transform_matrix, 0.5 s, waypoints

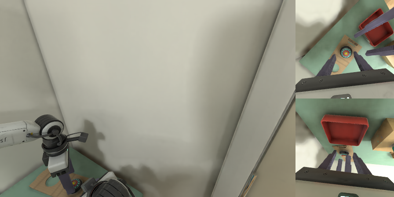R 475 160 56, 52 49 -70, -68 73 0, 69. L 536 221 49, 1 1 -100, -96 -29 -1, 74. Base. Camera 160 -16 575, 87 -15 -46, -16 -99 0
right matrix: -0.511 -0.684 0.520 0.475 -0.478 0.729 0.490 0.160 -0.715 0.002 -0.699 0.056; gripper: 0.069
left matrix: 0.290 -0.957 0.012 0.536 -0.957 -0.290 0.010 0.221 -0.006 -0.014 -1.000 0.049; gripper: 0.074
base: 0.000 0.000 0.000

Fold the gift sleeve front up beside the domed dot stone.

right matrix: -0.510 -0.684 0.521 0.511 -0.476 0.729 0.491 0.195 -0.716 0.002 -0.698 0.020
left matrix: 0.716 -0.689 0.113 0.584 -0.698 -0.699 0.157 0.325 -0.029 -0.191 -0.981 0.059; gripper: 0.000
